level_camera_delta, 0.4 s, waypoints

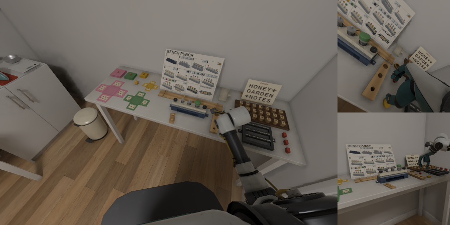R 317 625 448, 2 100 4, 34 -4 94, 43, tips 15 18 124, 23 76 125, 6 76 125, -10 40 66, -22 39 60. Base. Camera 1517, 0 77 64, 100 0 0

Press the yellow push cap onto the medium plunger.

R532538464500500501501t500500500r500500499l500500500 B500500500
